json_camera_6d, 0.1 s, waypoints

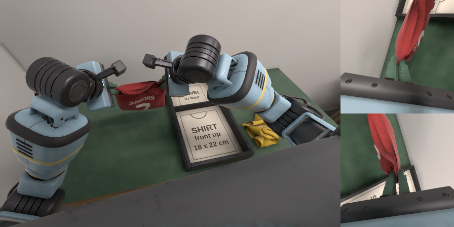R -22 -96 503, -39 5 92, -7 -100 2, 8. L -174 -75 482, 9 -10 99, 25 97 7, 6. Base. Head -15 52. Camera 1398, 0 -61 -79
{"right": {"position": [-0.022, -0.096, 0.503], "rotation": [-0.917, 0.052, -0.395, -0.067, -0.998, 0.022], "gripper": 0.008}, "left": {"position": [-0.174, -0.075, 0.482], "rotation": [0.965, -0.237, -0.110, 0.246, 0.966, 0.074], "gripper": 0.006}, "base": [0.000, 0.000, 0.000], "head": [-0.262, 0.909]}

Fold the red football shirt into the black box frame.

{"right": {"position": [-0.022, -0.097, 0.504], "rotation": [-0.917, 0.053, -0.394, -0.066, -0.998, 0.020], "gripper": 0.004}, "left": {"position": [-0.174, -0.075, 0.482], "rotation": [0.966, -0.237, -0.107, 0.245, 0.967, 0.074], "gripper": 0.007}, "base": [0.000, 0.000, -0.009], "head": [-0.263, 0.909]}
